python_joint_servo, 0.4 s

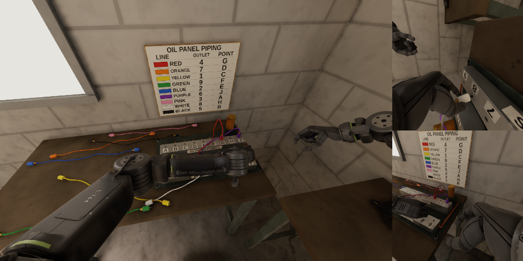R joints 70 82 -74 87 129 -59 -12, 490 -389 178, -18 55 -82, 96 26 -4, 17, tips 13 19 105, 13 60 105, 5 36 62, -8 34 55, -18 33 50. L joints 64 -2 -88 84 17 -58 5, 524 -194 72, 69 14 -71, -19 98 1, 4, tips 14 -27 104, 13 -52 105, 6 -36 57, -8 -35 51, -18 -34 46. Torso joints 745. Base. Head 0 42. Camera 137 -3 572, 74 0 -67, 0 -100 0
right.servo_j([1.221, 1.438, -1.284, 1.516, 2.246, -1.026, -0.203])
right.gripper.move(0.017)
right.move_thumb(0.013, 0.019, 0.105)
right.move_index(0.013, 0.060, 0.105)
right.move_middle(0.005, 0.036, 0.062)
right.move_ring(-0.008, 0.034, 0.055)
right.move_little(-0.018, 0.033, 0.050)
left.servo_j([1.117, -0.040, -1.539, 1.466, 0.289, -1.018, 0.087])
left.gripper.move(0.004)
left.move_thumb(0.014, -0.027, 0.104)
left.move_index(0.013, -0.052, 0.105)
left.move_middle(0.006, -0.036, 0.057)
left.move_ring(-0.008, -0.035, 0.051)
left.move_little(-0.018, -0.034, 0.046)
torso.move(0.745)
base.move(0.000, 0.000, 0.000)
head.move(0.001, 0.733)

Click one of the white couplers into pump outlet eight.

right.gripper.move(0.016)
left.servo_j([1.194, -0.036, -1.481, 1.351, 0.748, -0.940, -0.034])
left.gripper.move(0.000)
left.move_thumb(0.015, -0.032, 0.103)
left.move_index(0.014, -0.047, 0.104)
left.move_ring(-0.008, -0.035, 0.050)
left.move_little(-0.017, -0.034, 0.046)
